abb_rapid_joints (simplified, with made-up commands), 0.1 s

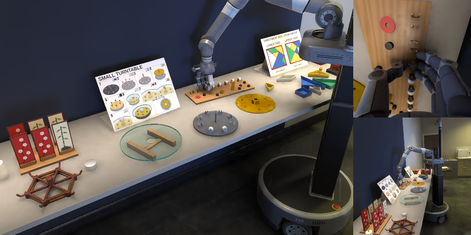R joints 2 69 6 79 -21 38 41, 679 30 36, 0 0 -100, 76 -66 0, 22, tips 0 -23 176, 30 19 178, 0 22 178, -30 19 178. Torso joints 951. Base. Camera 79 1804 972, 35 -77 -53, -92 -40 -4
MoveAbsJ [1.6,68.5,6.4,79.1,-20.6,38.0,41.0], v10, fine, tool0;
g_MoveTo 22.0;
Set_thumb [0.0,-22.9,176.1];
Set_index [30.3,19.4,178.2];
Set_middle [0.0,22.4,178.5];
Set_ring [-30.3,19.4,178.2];
Set_torso [950.9];
Set_base [0.0,0.0,0.0];

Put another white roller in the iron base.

MoveAbsJ [1.6,68.4,6.4,79.3,-20.6,38.0,41.1], v10, fine, tool0;
g_MoveTo 4.8;
Set_thumb [0.0,-15.8,173.0];
Set_index [30.3,16.3,176.7];
Set_middle [0.0,16.3,176.4];
Set_ring [-30.3,16.3,176.7];
Set_base [0.1,0.0,0.0];
